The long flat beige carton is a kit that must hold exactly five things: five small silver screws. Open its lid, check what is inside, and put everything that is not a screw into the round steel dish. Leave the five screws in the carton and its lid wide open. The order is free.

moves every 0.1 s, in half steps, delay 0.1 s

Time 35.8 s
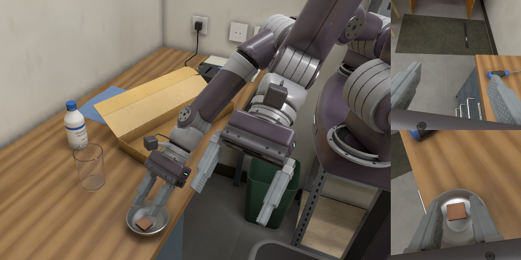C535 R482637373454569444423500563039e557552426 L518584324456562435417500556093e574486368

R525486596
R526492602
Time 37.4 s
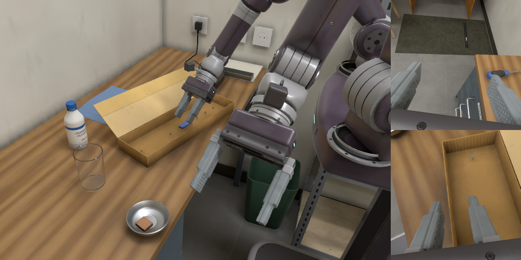C535 R502632462454570445423500564036e565535480 L518584324456562435417500556093e574486368

R520496593500502498500
R517496578
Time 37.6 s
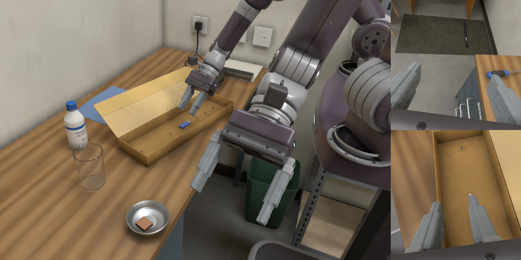C535 R504632470454570445423500564036e566535484 L518584324456562435417500556093e574486368

R512496554
R509498533
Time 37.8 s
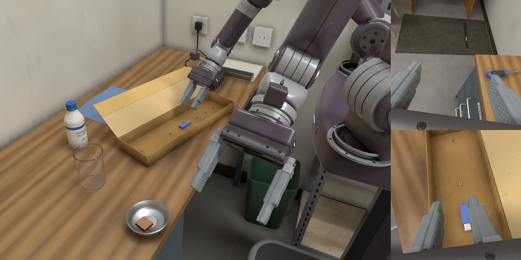C535 R505631478454570446424500564036e568535489 L518584324456562435417500556093e574486368

R505500513
hold
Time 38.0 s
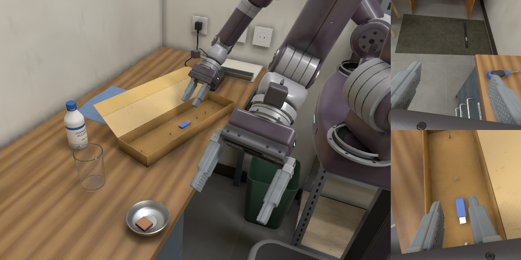C535 R506632480455571446423500564036e568536491 L518584324456562435417500556093e574486368

hold
hold
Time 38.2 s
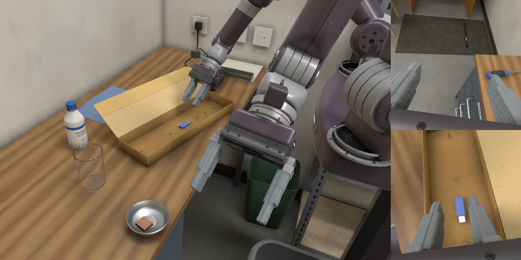C535 R506632480455571446423500564036e568536491 L518584324456562435417500556093e574486368

hold
R499510496
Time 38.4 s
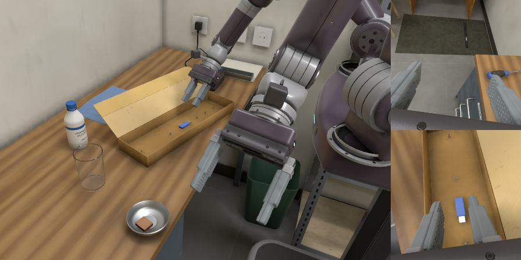C535 R506632480455571446424500564036e568536491 L518584324456562435417500556093e574486368

R494526490
R489550485
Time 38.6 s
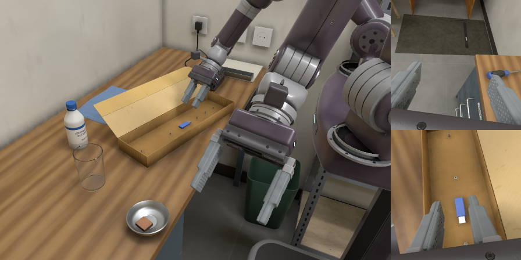C535 R506633480455571446424500564036e568537491 L518584324456562435417500556093e574486368

R486566480
R487562483
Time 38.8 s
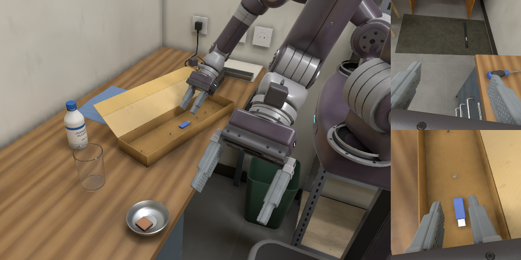C535 R504640478455571446423501564036e566541491 L518584324456562435417500556093e574486368

R492544490
R497526495
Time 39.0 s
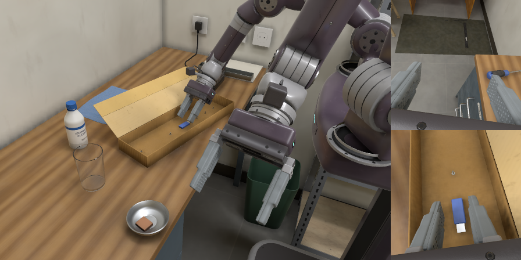C535 R502646476455571446423501564036e564548490 L517584324456562435417500556093e574486368

R501514496
hold
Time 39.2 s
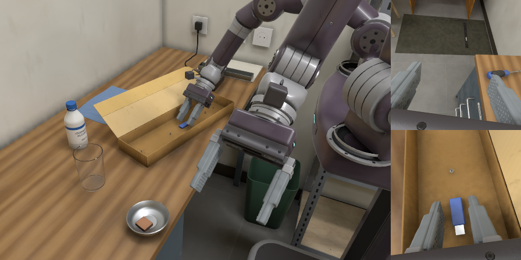C535 R502649476455571446423500564036e563551490 L518584324456562435417500556093e574486368

hold
hold
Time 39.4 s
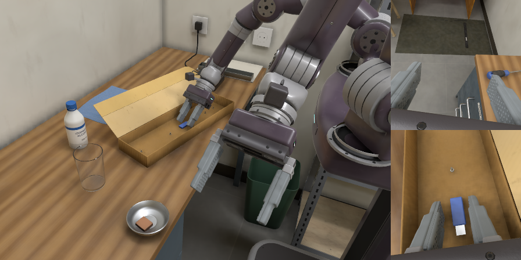C535 R502649476455571446423500564036e563551490 L518584324456562435417500556093e574486368

R502498500500500500464
hold
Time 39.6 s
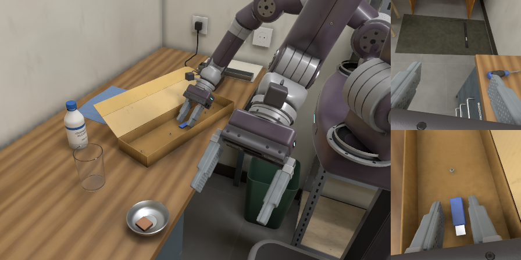C535 R502649476455571446424500564025e563551490 L518584324456562435417500556093e574486368

hold
hold
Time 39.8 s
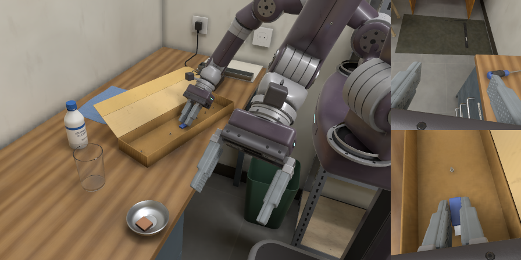C535 R502649476455571446424500564017e563551490 L518584324456562435417500556093e574486368

hold
hold
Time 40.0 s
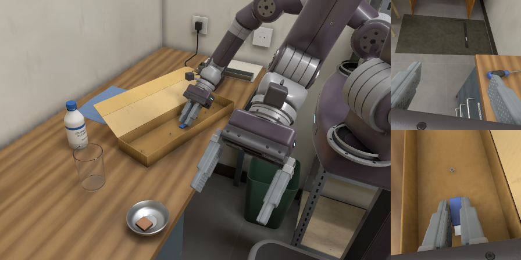C535 R502649476455571446424500564017e563551490 L518584324456562435417500556093e574486368

R502488500
R502476500
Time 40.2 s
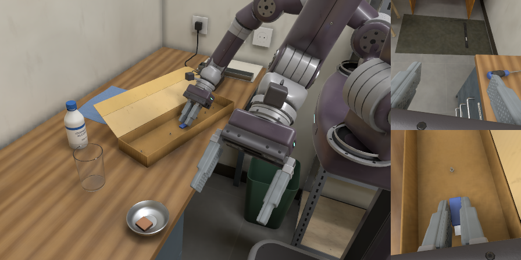C535 R502649476455571446424500564017e563551490 L518584324456562435417500556093e574486368

R500458498
R501444494
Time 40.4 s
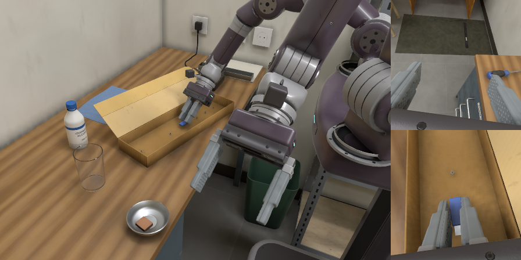C535 R502646476455571446424500565017e563549490 L518584324456562435417500556093e574486368

R499442477
R496454454498498502500
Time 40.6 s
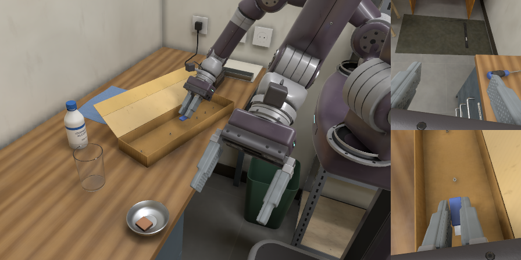C535 R502639475454571446424500565017e564544489 L518584324456562435417500556093e574486368

R494470427
R492484408497500503500
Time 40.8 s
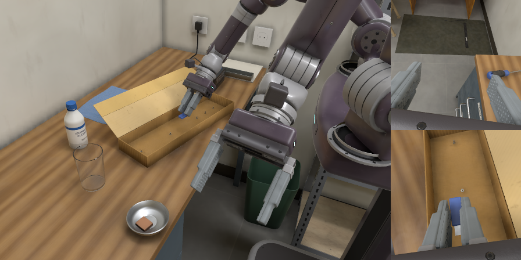C535 R501635469454570445423500564017e565539486 L518584324456562434417500556093e574486368

R490490397497500503500
R491492395
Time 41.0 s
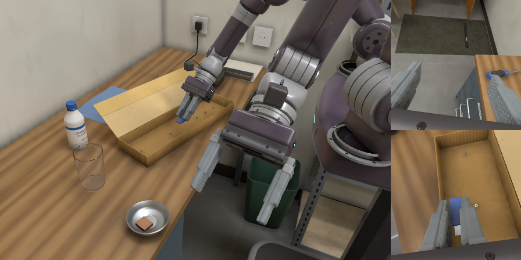C535 R500634455453569445423500564017e563537476 L518584324456562435417500556093e574486368

R490490397495498503500
R490490397
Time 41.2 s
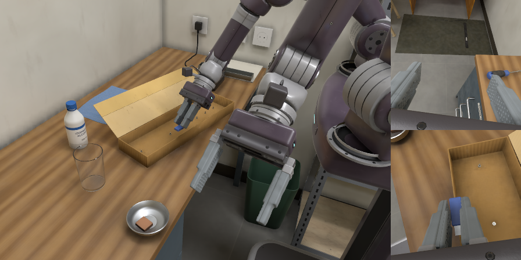C535 R499633447453569444423500564017e563536473 L518584324456562435417500556093e574486368

R488490397497500503500
R490490397497500503500
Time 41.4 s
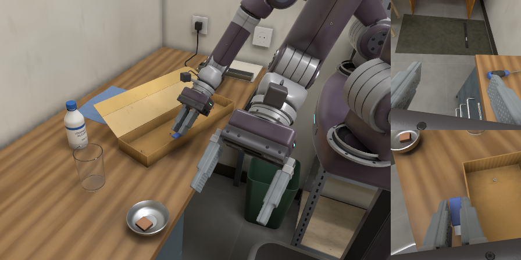C535 R497632432453567443423500564017e562536462 L518584324456562435417500556093e574486368

R490490397495500503500e493500439
R490488397495500503500
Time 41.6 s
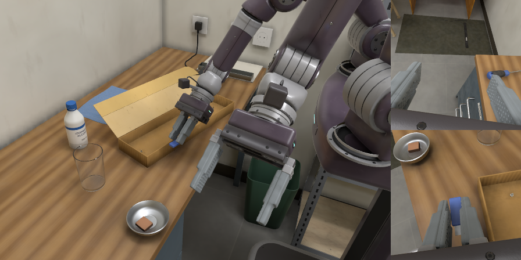C535 R496632424452566442423500564017e562536459 L518584324456562435417500556093e574486368

R490490397
R490490399497500503500
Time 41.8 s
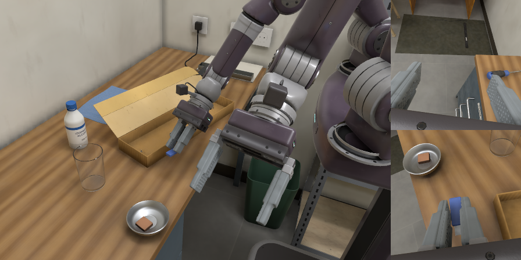C535 R495631412452565441423500564017e561536452 L517584324456562435417500556093e573486367

R488488399497500505500
R489488401
